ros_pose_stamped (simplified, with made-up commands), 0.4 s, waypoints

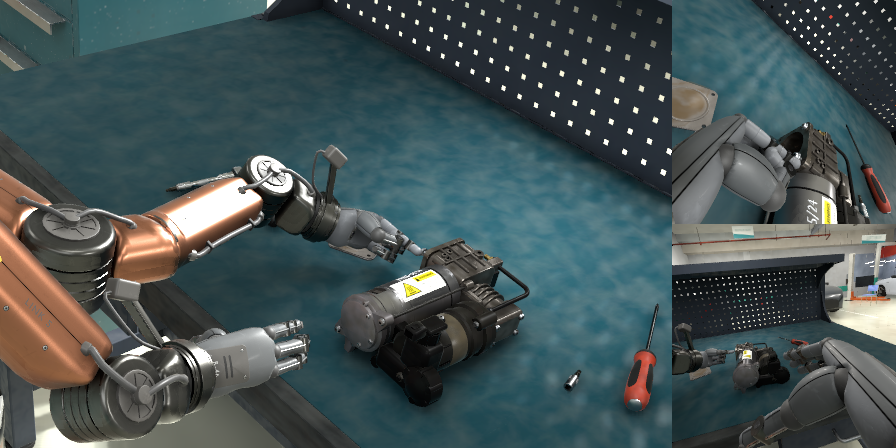R 502 -85 177, -4 86 -51, 97 15 18, 81, tips 13 -10 103, 18 89 104, 3 90 105, -11 90 102. L 675 254 76, 89 -41 -17, -29 -83 47, 0, tips 18 -37 67, 15 -39 104, 5 -37 62, -9 -34 55. Camera 592 -946 874, -1 84 -54, 99 8 9
right_pose: {position: {x: 0.5024, y: -0.0849, z: 0.1771}, orientation: {x: -0.531, y: -0.688, z: -0.375, w: 0.321}}
right_gripper: {position: 0.0806}
right_thumb: {thumb_x: 0.0125, thumb_y: -0.0103, thumb_z: 0.1033}
right_index: {index_x: 0.0178, index_y: 0.0890, index_z: 0.1043}
right_middle: {middle_x: 0.0033, middle_y: 0.0896, middle_z: 0.1053}
right_ring: {ring_x: -0.0106, ring_y: 0.0899, ring_z: 0.1022}
left_pose: {position: {x: 0.6748, y: 0.2541, z: 0.0760}, orientation: {x: 0.766, y: 0.023, z: 0.575, w: 0.287}}
left_gripper: {position: 0.0000}
left_thumb: {thumb_x: 0.0180, thumb_y: -0.0368, thumb_z: 0.0675}
left_index: {index_x: 0.0147, index_y: -0.0387, index_z: 0.1041}
left_middle: {middle_x: 0.0048, middle_y: -0.0368, middle_z: 0.0622}
left_ring: {ring_x: -0.0086, ring_y: -0.0339, ring_z: 0.0553}

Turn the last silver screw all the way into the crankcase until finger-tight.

right_pose: {position: {x: 0.5027, y: -0.0844, z: 0.1771}, orientation: {x: -0.531, y: -0.689, z: -0.375, w: 0.321}}
left_pose: {position: {x: 0.6802, y: 0.2609, z: 0.0639}, orientation: {x: 0.767, y: 0.024, z: 0.574, w: 0.286}}
left_thumb: {thumb_x: 0.0180, thumb_y: -0.0369, thumb_z: 0.0673}
left_index: {index_x: 0.0137, index_y: -0.0411, index_z: 0.1052}
left_middle: {middle_x: 0.0048, middle_y: -0.0365, middle_z: 0.0627}
left_ring: {ring_x: -0.0086, ring_y: -0.0339, ring_z: 0.0552}
